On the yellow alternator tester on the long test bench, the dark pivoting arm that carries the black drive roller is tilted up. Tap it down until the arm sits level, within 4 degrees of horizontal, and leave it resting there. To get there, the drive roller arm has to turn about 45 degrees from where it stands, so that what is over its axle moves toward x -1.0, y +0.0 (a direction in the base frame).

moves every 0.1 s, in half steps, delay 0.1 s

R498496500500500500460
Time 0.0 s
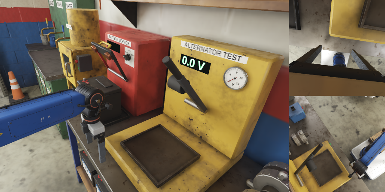C529 R457658393500600500561499421128

R498484500502500498460
R500464500504500494460
R502436498507500491500
R506414496509500487460
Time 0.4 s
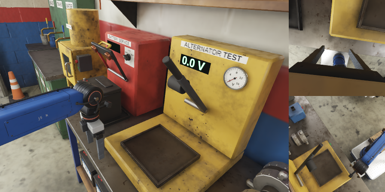C529 R457649393504600503561500421088

R513396493513500483460
R517388489514500481460
R519382485514500481460
R523382484514500481460
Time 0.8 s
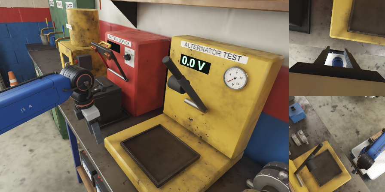C529 R460630391515598511561500421048

R528382480516500479460
R530384476516500479460
R532386474514500479460
R536386473514500479485
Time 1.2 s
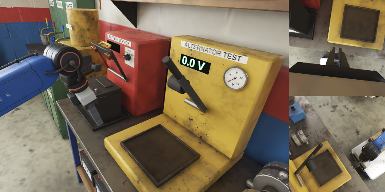C529 R467607387528594522561500421002

R538386473514500479500
R540388471516500479500
R544390471514500479500
R547390470514500479500
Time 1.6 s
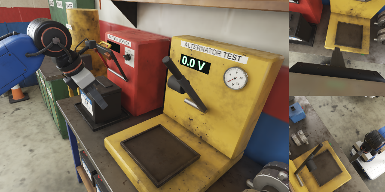C529 R475585381540586531562500421000

R549390470514500479500
R553390468516500479500
R557392468516500479500
R561396471514502479500
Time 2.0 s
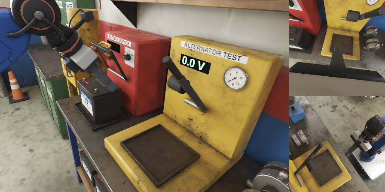C529 R486563375550577540562501422000

R562396473514502479500
R570398476516500479500
R576400478516500479500
R582406481516502479500
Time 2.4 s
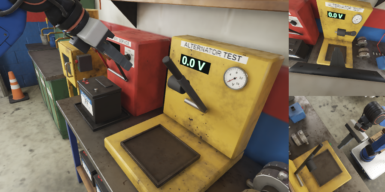C529 R499543370559565547562500422000

R591416491516502479500
R600426502516500479500
R599446516514500479500
R588468527514500481500
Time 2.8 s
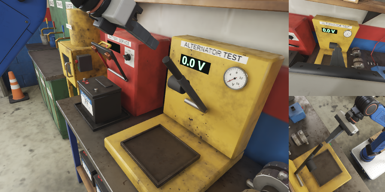C529 R518529370567553553562500422000

R566486531511500485500
R548498528509500491500
R525500518504500494500
R507498509
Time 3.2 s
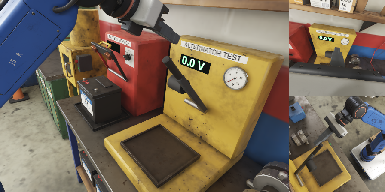C529 R529528375570545556562500422000

hold
hold
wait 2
R494494502
R494492502
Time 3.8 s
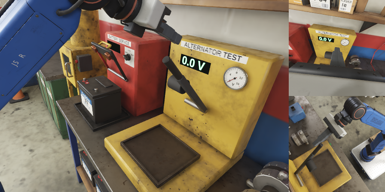C529 R529528375570544556562500422000

R494492502
R496496502
hold
hold
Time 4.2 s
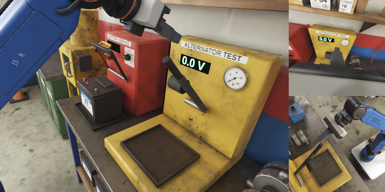C529 R529528376570544556562500422000

R500524506500502498500
R505552508
R503558508500502498500
R500548504500502500500
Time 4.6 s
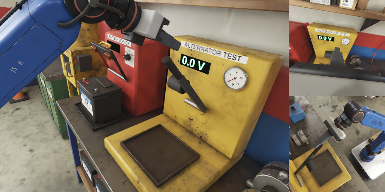C529 R530537377571543555562500421000

R486536495
R475534484
R466542477
R460552473498500502500
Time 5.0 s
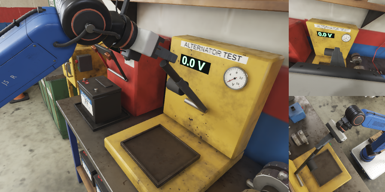C529 R527544375571543555561500421000

R454562468498500504500
R453570466
R453576466498500504500
R456578468
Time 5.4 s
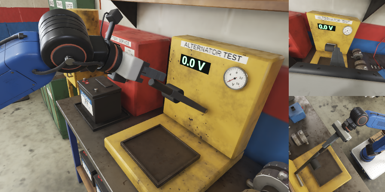C529 R518558368570545555562500421000

R460580471498502504500
R462582473
R466584475496500504500
R468584477496500504500
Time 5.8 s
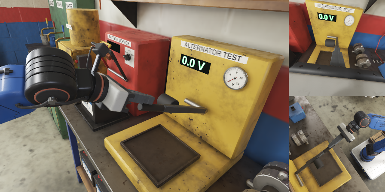C529 R511575363570546554561500421000

R471586482
R475586484498500504500
R481578488496500504500
R487566491
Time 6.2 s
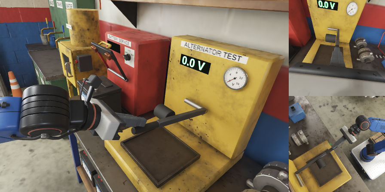C529 R507593360569548554561500421000

R491554493498500504500
R493542493
R494528496
R494518498
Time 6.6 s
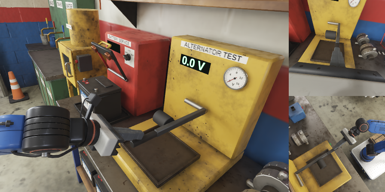C529 R506602359569549554561500421000

R496508500
hold
R498498500
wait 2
R496476498498500500540
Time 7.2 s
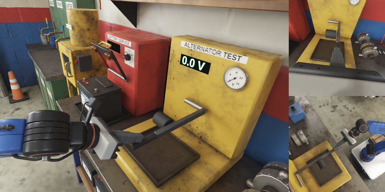C529 R506604359569549554561500421000

R492454495498500500540
R483428491500500500540
R473418482500500500540
R460416473500500500540
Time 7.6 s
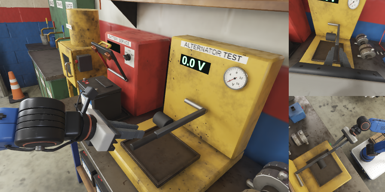C529 R502590356569550553561500421054

R453424466500500500540
R454442468500500500540
R464462475500500500540
R479480486500500500526
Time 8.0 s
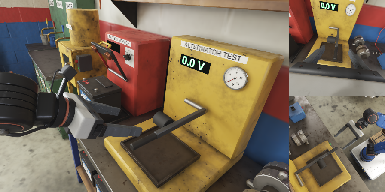C529 R495581350568550553561500421120

R491490493
hold
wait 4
R500496498
hold
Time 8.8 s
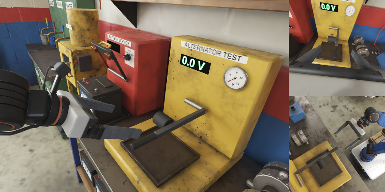C529 R494580350568550553561500421128

hold
hold
hold
hold
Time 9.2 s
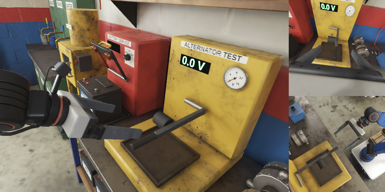C529 R494580349568550553561500421128

hold
hold
hold
hold
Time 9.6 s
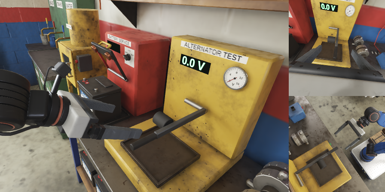C529 R494580350568550553561500421128

done
